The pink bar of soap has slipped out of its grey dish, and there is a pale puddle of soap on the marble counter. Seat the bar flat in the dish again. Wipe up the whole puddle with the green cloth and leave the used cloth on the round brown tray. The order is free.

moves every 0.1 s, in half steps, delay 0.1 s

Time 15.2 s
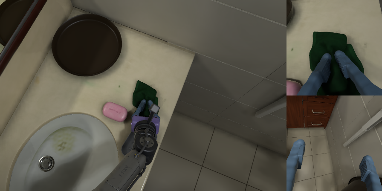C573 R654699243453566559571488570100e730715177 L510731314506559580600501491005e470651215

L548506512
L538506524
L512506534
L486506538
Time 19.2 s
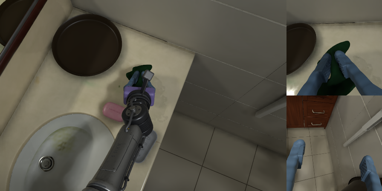C573 R654699243453566558571488570100e730715177 L503703330504559581600500495005e477635217

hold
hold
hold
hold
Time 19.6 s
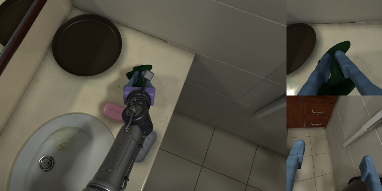C573 R654699243453566558571488570100e730715177 L503703330504559581600500495005e477635217

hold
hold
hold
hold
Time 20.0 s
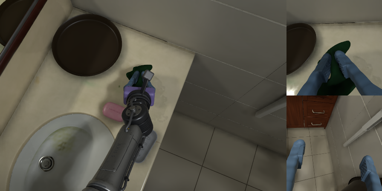C573 R654699243453566558571488570100e730715177 L503703330504559581600500495005e477635217

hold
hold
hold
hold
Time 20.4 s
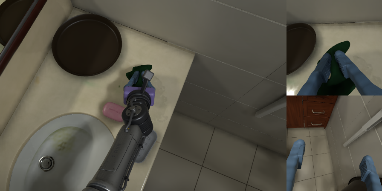C573 R654699243453566558571488570100e730715177 L503703330504559581600500495005e477635217

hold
L479500515502496500500
L454500533502494500500
L433502548502492500500
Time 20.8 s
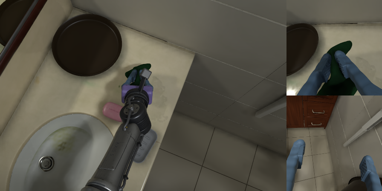C573 R654699243453566559571488570100e730715177 L500703332503558581600500497005e477635218

L421500557502490502500
L417498560504490501500
L415498560504490499500
L413500561504488499500
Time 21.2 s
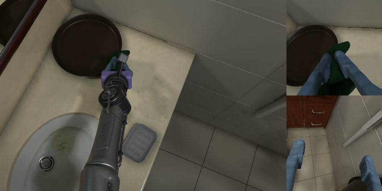C573 R654699243453566559571488570100e730715177 L482704344497556583600500503005e484632228

L416498562504488501500
L413500561504488501500e560532585
L417508560504490501500
L435536550502492502500
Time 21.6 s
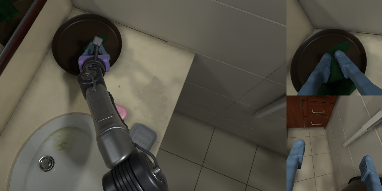C573 R654699243453566559571488570100e730715177 L464704357491554583599500511005e499633247

L450568534502492502500
L469586517
L486590503e476568510
L495572497
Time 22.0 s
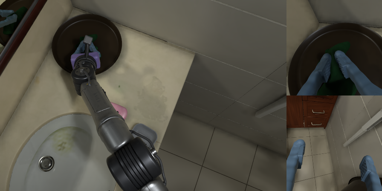C573 R654699243453566559571488570100e730715178 L455719364488553584599500514005e499650257

L497548497
L500526498
hold
hold
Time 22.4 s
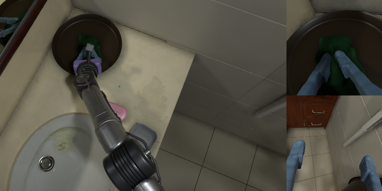C573 R654699243453566559571488570100e730715177 L455728364488553584599500514005e496658257

hold
L498502500500500498540
L500500500500500500540
L500496500500500500540
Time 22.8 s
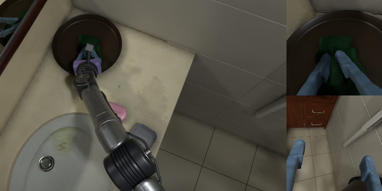C573 R654699243453566559571488570100e730715177 L455728363488553584599500514012e496658257

L500486500500500500540
L502464498500500500525
L505444493500498500524
L508444482500492500500e503436479
